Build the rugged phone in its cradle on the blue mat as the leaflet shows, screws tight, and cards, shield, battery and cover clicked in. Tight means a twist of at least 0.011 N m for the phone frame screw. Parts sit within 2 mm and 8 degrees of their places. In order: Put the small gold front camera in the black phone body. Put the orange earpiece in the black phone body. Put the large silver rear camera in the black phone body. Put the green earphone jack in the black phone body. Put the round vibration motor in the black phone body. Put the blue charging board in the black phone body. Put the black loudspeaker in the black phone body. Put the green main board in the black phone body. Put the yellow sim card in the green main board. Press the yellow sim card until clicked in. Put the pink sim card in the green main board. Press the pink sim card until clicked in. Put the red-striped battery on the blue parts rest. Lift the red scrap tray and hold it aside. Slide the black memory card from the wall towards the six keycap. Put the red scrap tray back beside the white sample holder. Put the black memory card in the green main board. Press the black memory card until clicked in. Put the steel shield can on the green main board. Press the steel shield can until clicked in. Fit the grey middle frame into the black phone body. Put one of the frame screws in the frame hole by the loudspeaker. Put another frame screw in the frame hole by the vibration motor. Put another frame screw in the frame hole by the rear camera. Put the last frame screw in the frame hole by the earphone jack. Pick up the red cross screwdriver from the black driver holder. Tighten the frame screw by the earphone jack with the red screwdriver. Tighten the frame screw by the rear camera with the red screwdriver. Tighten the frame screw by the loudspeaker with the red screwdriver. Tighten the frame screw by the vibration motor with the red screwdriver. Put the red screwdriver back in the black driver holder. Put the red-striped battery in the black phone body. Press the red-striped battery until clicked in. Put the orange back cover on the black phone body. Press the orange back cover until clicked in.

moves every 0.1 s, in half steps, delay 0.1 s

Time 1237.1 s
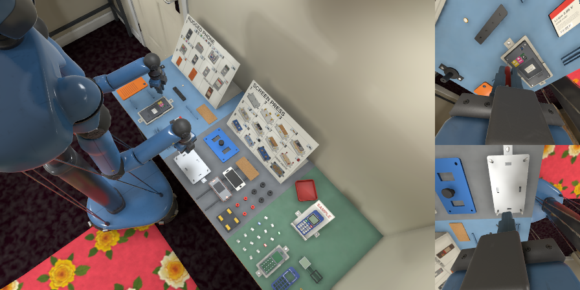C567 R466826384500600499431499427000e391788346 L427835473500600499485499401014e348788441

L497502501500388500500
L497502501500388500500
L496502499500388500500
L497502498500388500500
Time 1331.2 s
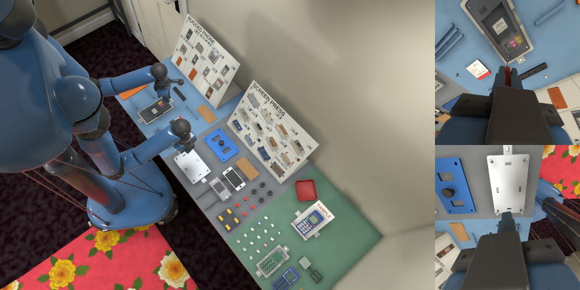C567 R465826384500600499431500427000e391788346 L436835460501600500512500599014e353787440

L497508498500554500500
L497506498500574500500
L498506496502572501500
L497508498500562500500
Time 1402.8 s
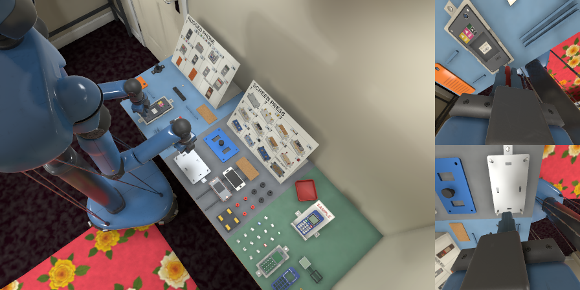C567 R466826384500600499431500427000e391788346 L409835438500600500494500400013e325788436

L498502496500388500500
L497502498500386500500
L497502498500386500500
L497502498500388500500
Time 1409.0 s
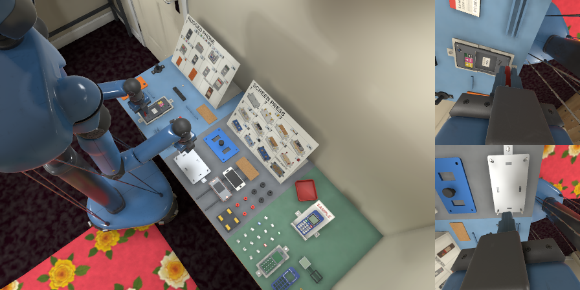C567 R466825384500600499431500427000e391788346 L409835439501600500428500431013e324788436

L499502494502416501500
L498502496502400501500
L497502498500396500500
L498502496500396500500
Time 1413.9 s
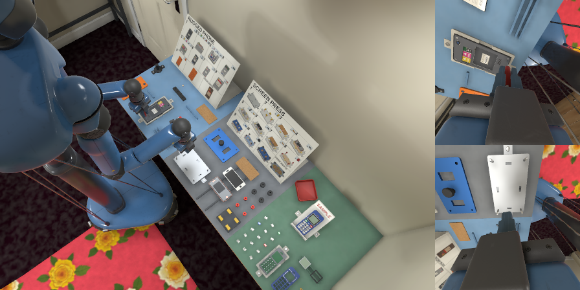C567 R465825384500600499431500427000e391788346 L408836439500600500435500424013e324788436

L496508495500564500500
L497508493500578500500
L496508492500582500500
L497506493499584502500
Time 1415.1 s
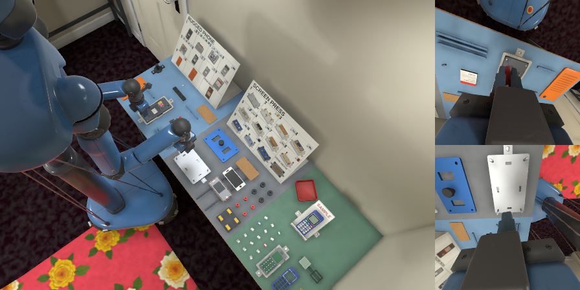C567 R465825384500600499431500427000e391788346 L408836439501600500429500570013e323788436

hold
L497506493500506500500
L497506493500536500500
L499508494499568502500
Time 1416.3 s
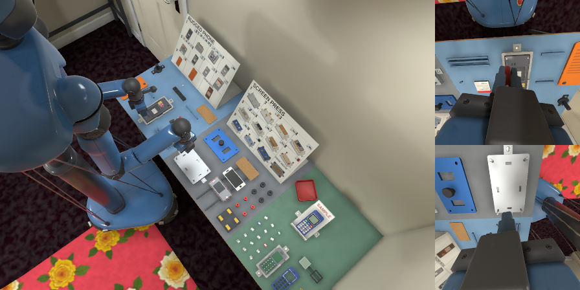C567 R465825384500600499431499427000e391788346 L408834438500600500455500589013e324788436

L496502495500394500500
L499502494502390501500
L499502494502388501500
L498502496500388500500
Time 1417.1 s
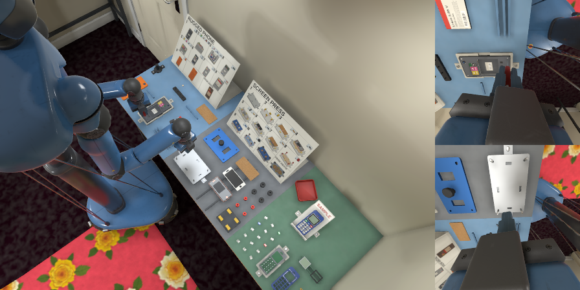C567 R466825384500600499431500427000e391788346 L408834438500600500416500446013e324788436

L499502497502388501500
L499504497502390501500
L498504496500390500500
L498502496500388500500
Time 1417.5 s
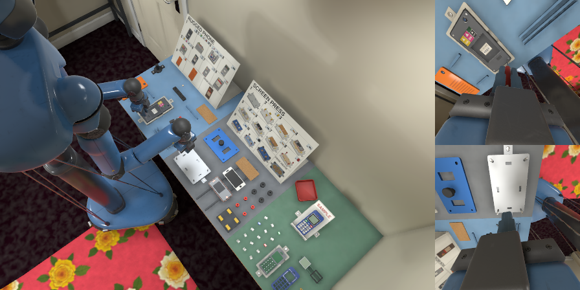C567 R465825384500600499431500427000e391788346 L409834439499600500485500401013e325788436

L498502496500388500500
L496502495501388498500
L497502498500388500500
L497502498500388500500
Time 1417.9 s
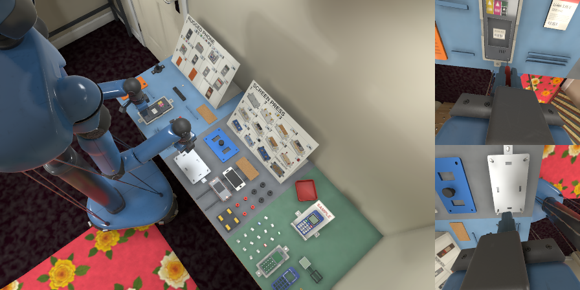C567 R465825384500600499431500427000e391788346 L408834438500600500565500424013e324788436

L498502496500388500500
L498502496500390500500
L496502495500390500500
L496502495502388501500
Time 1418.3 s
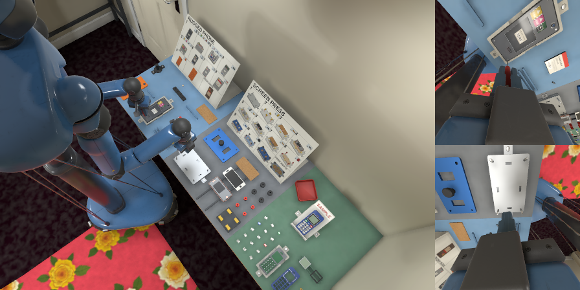C567 R465825384500600499431500427000e391788346 L408834439500600499600500499013e324788436

L498504496502388501500
L498504496500390500500
L496502495501388498500
L496502495500396500500
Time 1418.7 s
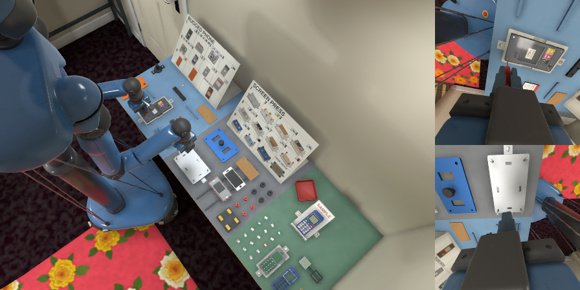C567 R465825384500600499431500427000e391788346 L408834439500600499566501575013e324788436

L496502495500436500500
L498502496500478500500
hold
hold
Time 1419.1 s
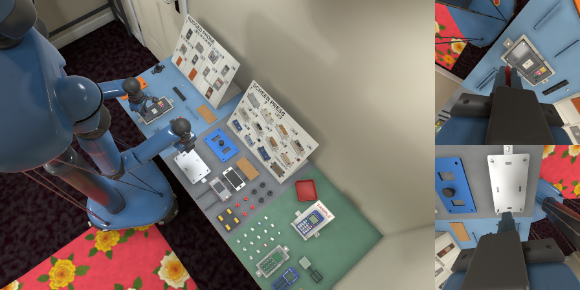C567 R465825384500600499431500427000e391788346 L408834439500600499532501595013e324788436

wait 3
L498506496
L498508496
L496510495
L496510495
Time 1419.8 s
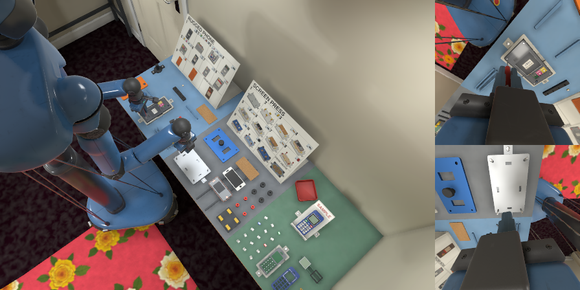C567 R465825384500600499431500427000e391788346 L408835439500600499532501595013e324788436

L498508496
L498508496
hold
hold
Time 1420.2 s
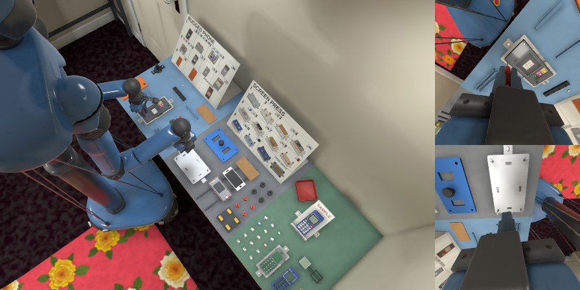C567 R465825384500600499431500427000e391788346 L408835438500600499532501595013e324788436

L497508498500518500500
L497508498500552500500
L498508496502576501500
L496508495503584499500
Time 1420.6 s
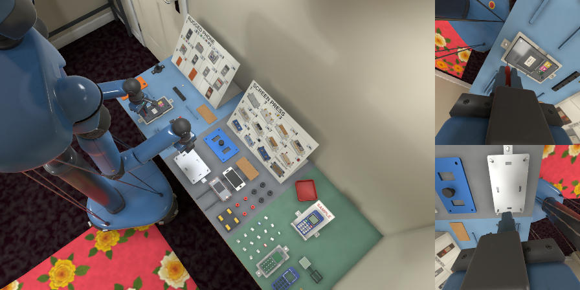C567 R465825384500600499431500427000e391788346 L408835438500600499555501583013e324788436

L498508496500586500500
L498508496500572500500
L497508498500538500500
hold
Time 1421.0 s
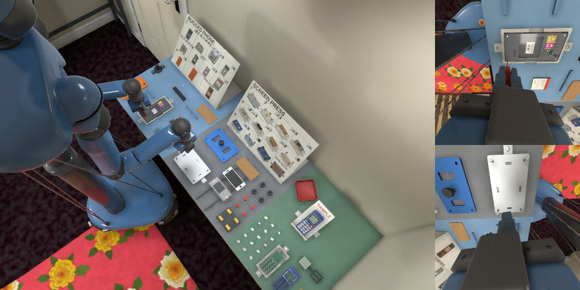C567 R465825384500600499431500427000e391788346 L408835438500600500591500542013e324788436

hold
L498508496502504501500
L498508496502530501500
L498508496500562500500
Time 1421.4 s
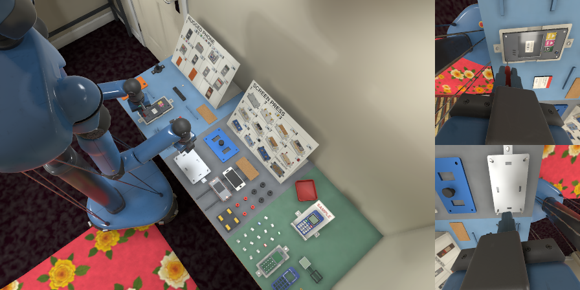C567 R465825384500600499431500427000e391788346 L408835438500600500593500536013e324788436

L498508496500580500500
L498508496500584500500
L498506496500584500500
L498506496500562500500
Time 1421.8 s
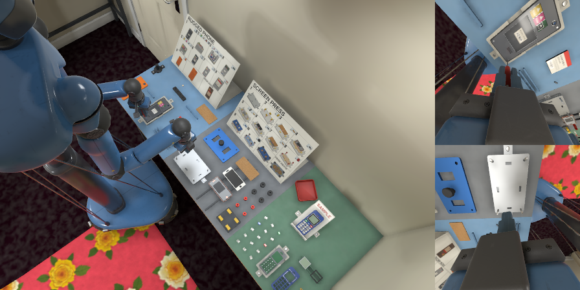C567 R465825384500600499431500427000e391788346 L408835438500600500598500478013e324788436

L498506496500528500500
hold
hold
L498506496500510500500
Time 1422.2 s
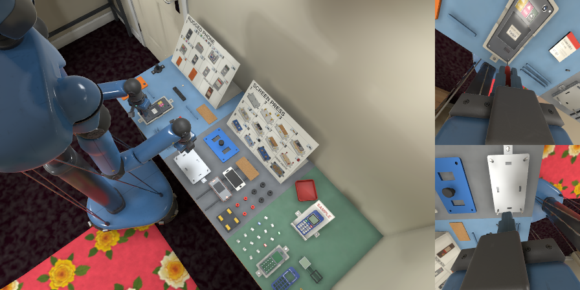C567 R465825384500600499431500427000e391788346 L408835438500600499591500459013e324788436

L499508497500540500500
L499506497500570500500
L498506496501582498500
L498508496501584498500
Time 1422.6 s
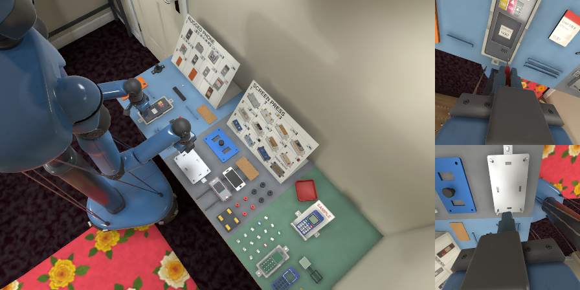C567 R465825384500600499431500427000e391788346 L409835438500600499571500429013e325788436

L498508496502582501500
L498508496502554501500
hold
hold
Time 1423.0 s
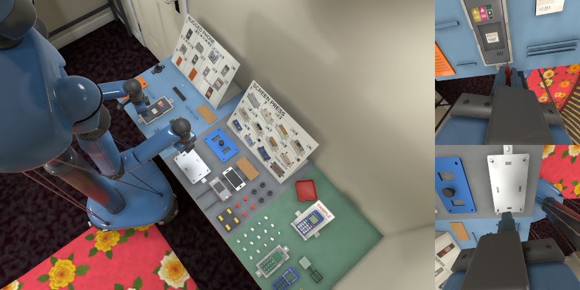C567 R465825384500600499431500427000e391788346 L409835438499600500531500405013e325788436

L497508498500504500500
L498506496500532500500
L498506496500566500500
L498506496500582500500
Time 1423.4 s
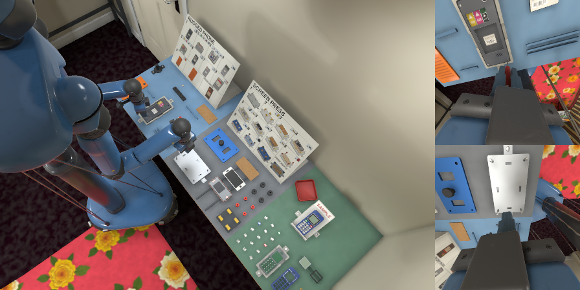C567 R465825384500600499431500427000e391788346 L409835438500600500514500401013e325788436

L498508496500584500500
L496508495501584498500
L496508495501560498500
hold
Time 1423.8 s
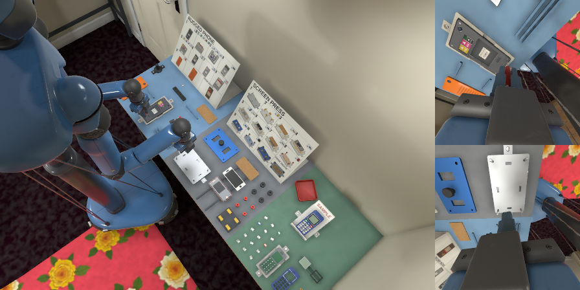C567 R465825384500600499431500427000e391788346 L409835438500600500455500411013e324788436

L497508498500506500500
hold
hold
L498508496502502501500
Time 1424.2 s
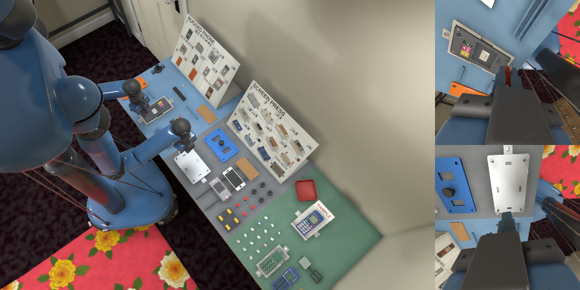C567 R465825384500600499431500427000e391788346 L408835438501600500450500413013e324788436

L498508496502526501500
L498508496502560501500
L498506496500578500500
L498508496500584500500
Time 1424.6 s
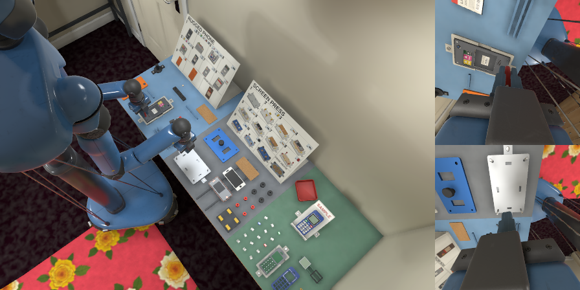C567 R465825384500600499431500427000e391788346 L409835438500600500427500432013e324788436

L498508496500584500500
L498508496500566500500
L498508496500532500500
hold
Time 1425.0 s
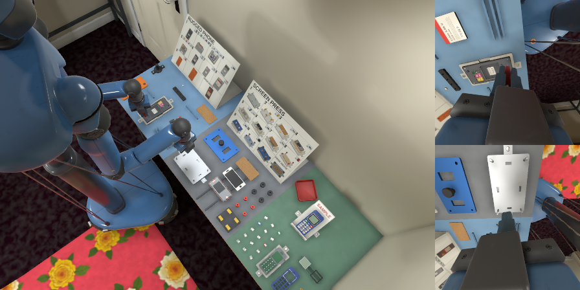C567 R465825384500600499431500427000e391788346 L409836438500600500403500477013e324788436

hold
L496506495501508498500
L495506497501538498500
L497506498500570500500
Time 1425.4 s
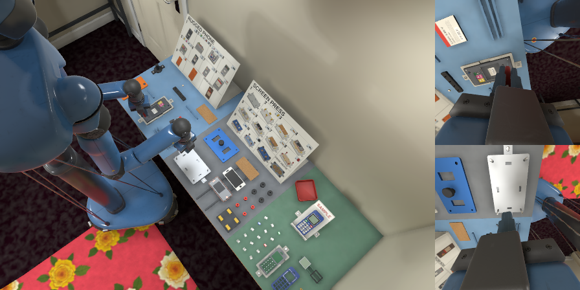C567 R465825384500600499431500427000e391788346 L408836438501600500401501484013e324788436

L497506498500582500500
L498508496502586501500
L498508496502584501500
L497508498500558500500
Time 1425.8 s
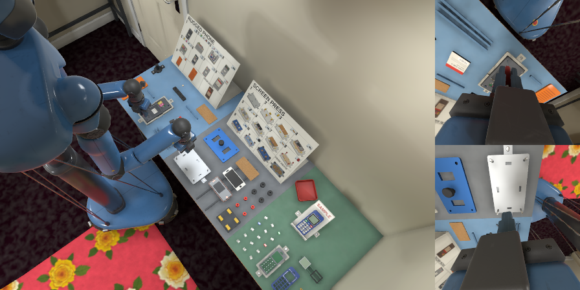C567 R465825384500600499431500427000e391788346 L408836438500600500410500543013e324788436

L498508496500524500500
hold
hold
L498508496500506500500
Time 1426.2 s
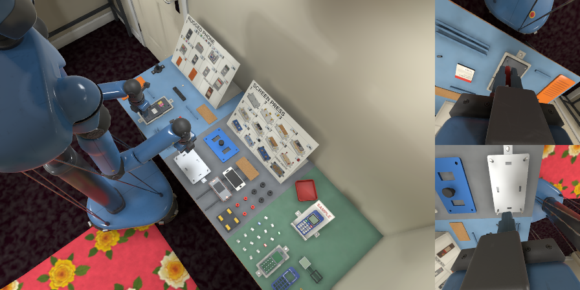C567 R465825384500600499431500427000e391788346 L408836438500600500418500558013e324788436

L498506496500528500500
L496506495500556500500
L496508495500570500500
L496508495500572500500
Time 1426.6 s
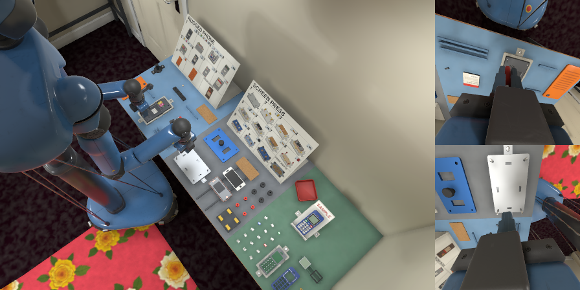C567 R465825384500600499431500427000e391788346 L408836438500600500437500577013e324788436

L496508495500552500500
hold
hold
L498494499500502500500
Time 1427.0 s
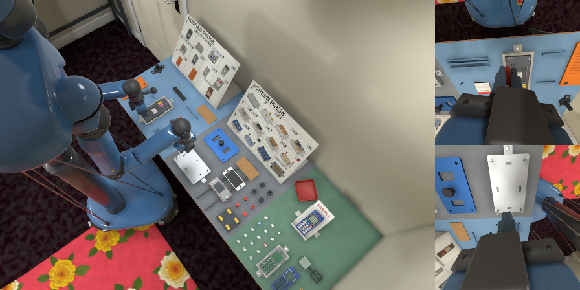C567 R465825384500600499431500427000e391788346 L408836438500600500461500592013e324788436

L498490496500496500500
L498494496500456500500
L498500496500412500500
L498502496500392500500
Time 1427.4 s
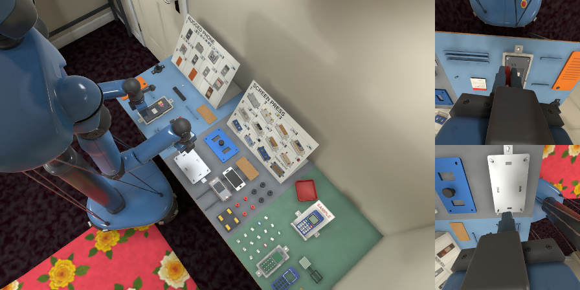C567 R466825384500600499431499427000e391788346 L408834438500600500440501580013e324788436

L499502494502388501500
L499502494502390501500
L498502496500390500500
L498504496500388500500
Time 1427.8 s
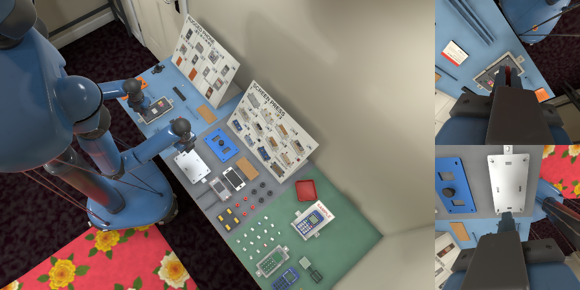C567 R465825384500600499431500427000e391788346 L408834438500600500400500508013e324788436

L498504496500388500500
L498502496500388500500
L497502498500388500500
L498502496502388501500
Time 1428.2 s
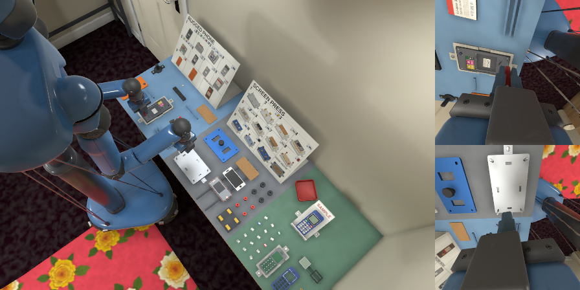C567 R465825384500600499431500427000e391788346 L409834438500600500429500430013e324788436

L499502494502388501500
L498502496500390500500
L498502496500390500500
L498502496500388500500
